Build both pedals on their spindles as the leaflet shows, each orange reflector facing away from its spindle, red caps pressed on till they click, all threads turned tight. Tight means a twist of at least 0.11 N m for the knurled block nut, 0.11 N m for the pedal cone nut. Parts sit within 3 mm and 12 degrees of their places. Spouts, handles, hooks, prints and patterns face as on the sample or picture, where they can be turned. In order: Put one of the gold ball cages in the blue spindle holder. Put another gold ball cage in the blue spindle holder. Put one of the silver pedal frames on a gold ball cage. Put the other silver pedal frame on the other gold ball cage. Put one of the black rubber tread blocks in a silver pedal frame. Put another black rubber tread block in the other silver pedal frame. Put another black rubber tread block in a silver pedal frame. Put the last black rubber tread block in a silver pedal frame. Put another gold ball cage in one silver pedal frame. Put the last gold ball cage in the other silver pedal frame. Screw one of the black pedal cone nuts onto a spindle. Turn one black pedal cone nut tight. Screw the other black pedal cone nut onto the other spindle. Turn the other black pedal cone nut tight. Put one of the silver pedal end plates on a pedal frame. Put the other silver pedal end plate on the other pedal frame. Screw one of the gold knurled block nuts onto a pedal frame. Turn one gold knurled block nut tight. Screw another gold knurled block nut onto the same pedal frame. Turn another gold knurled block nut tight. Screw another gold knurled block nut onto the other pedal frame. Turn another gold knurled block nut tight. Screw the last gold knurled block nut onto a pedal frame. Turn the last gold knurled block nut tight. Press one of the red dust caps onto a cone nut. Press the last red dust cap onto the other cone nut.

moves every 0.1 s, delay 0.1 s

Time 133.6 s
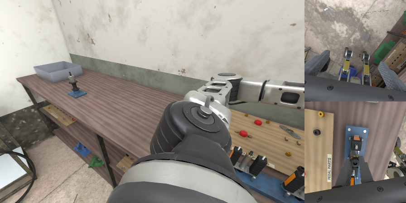C531 R609583291500600500466500406018e559541341 L394526229500600500527500596110e428484167 E426532

R501500500501551500500
R501500500500551500500
R501500500500551500500
R501500500500551500500
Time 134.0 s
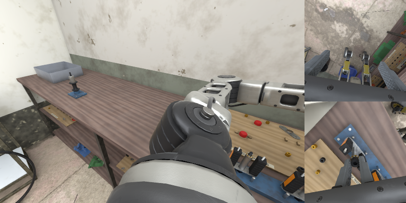C531 R609584291500600500410500457018e559542340 L393527229500600500527500596110e428484167 E426532

R501500500500551500500
R500500500500550500500
R500500500500551500500
R500500500500551500500
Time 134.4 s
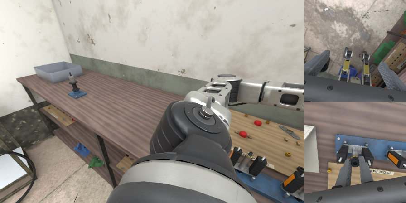C531 R609584291500600500409500541018e559542340 L394527229500600500527500596110e428484167 E426532

R500500500500551500500
R500500500500551500500
R500500500500551500500
R500500500501551500500
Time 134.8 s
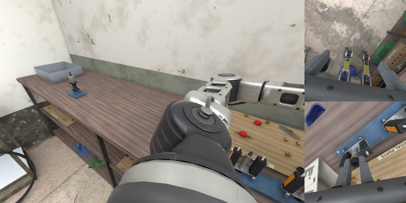C531 R609584291500600500455500589018e558541341 L393527229500600500527500596110e428484167 E426532

R500500500501551500500
R500500501500547500510
R500500501500529500508
R500500500500507500500
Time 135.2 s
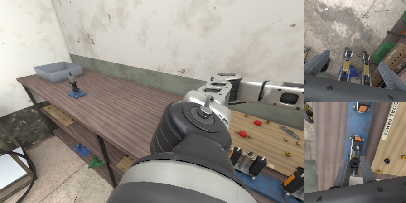C531 R609584291500600500533500594028e558541341 L393527229500600500527500596110e428484167 E426532

R500500499500479500500e502503498
R500500499500457500500
R500500500500447500500
R500500501500446500500
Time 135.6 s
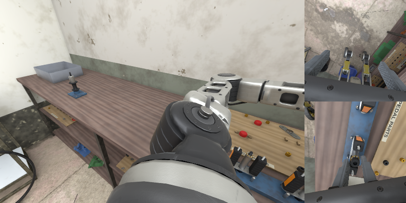C531 R609584291500600500504500600026e558541341 L393527229500600500527500596110e428484167 E426532

R500500500500446500500
R500500500500446500500
R500500500500446500500
R500500500500446500500
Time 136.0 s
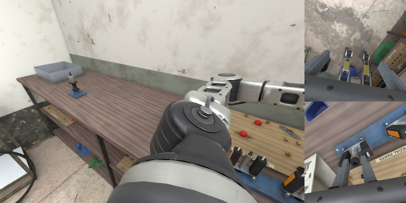C531 R609584291500600500430500571026e558541340 L394527229500600500527500596110e428484167 E426532

R500500500500446500500
R500500500500446500500e501503499
R500500500500446500500
R500500500500446500500
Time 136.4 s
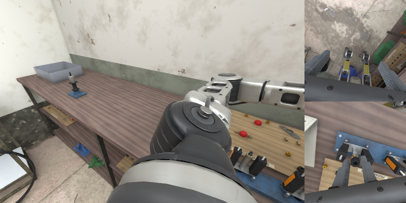C531 R609584291500600501401500486026e559542340 L393527229500600500527500596110e428485167 E426532

R500500500500446499500
R500500500500446499500
R500500500500446500500
R500500500500446500500
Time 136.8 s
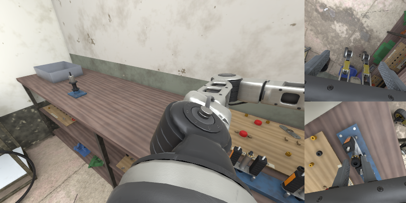C531 R609583291500600501435501424026e559541340 L393526229500600500527500596110e428484167 E426532

R500500500500446500500
R500500500500446499500
R500500500500446499500e499504500
R500500500500446500500
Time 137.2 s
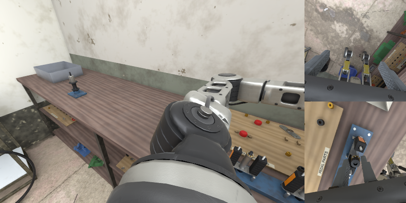C531 R609583291500600500522500402026e558542340 L394526229500600500527500596110e428484167 E426532

R500501500500446500500
R500500500500446500500
R500499500500446500500
R500500500500446500500
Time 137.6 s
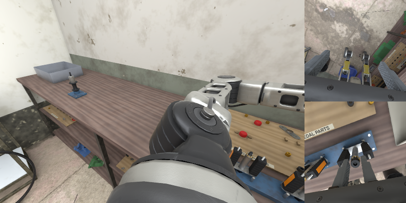C531 R609584291500600501586500450026e559543340 L393527229500600500527500596110e428484167 E426532

R500500500500446500500
R500500500500450499500
R500500500500469500500
R500500500500489500500
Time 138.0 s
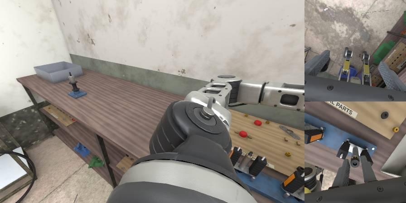C531 R609584291500600500599500517026e559542340 L393527229500600500527500596110e428484167 E426532

hold
R500500500500500500485
hold
hold
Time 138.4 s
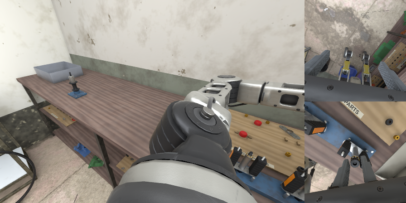C531 R609584291500600500596500527020e559542340 L393527229500600500527500596110e428484167 E426532

hold
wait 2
R501500500500523500500
R501500500500546500500
R500500500500554500500
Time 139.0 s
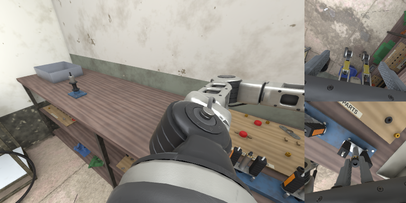C531 R609584291500600500599500513018e559542340 L394527229500600500527500596110e428484167 E426532

R500500500500555500500
R500500500500554500500e500502500
R500500500500554500500
R500500500500554500500
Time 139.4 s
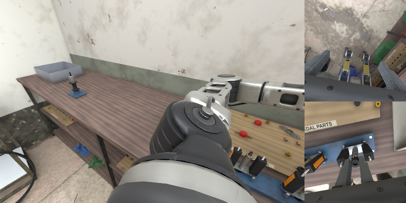C531 R609584291500600500570500429018e558542340 L393527229500600500527500596110e428485167 E426532

R500500500500554501500
R500500500500554500500
R500500500500554500500
R500500501501554500500
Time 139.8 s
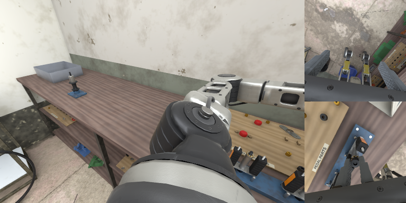C531 R609584291500600500495500400018e558541340 L394526229500600500527500596110e428484167 E426532

R500500501500554500500
R500500501500554500500
R500500501501554500500
R500500501501554500500
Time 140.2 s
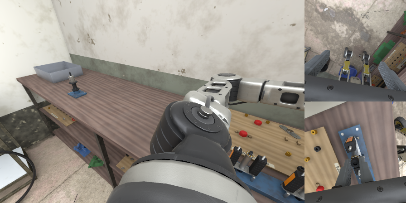C531 R609584291500600500430500428018e558541341 L394526229500600500527500596110e428484167 E426532

R500500501500554500500
R500500501500554500500
R500500501501554500500e500504499
R500500501501554500500
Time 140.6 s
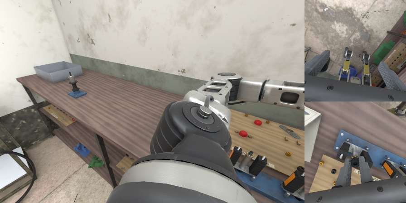C531 R609584291500600500400500503018e558541341 L394526229500600500527500596110e428484167 E426532

R501500501500554500500
R501500501500554500500
R501500501501554500500
R501500501501554500500
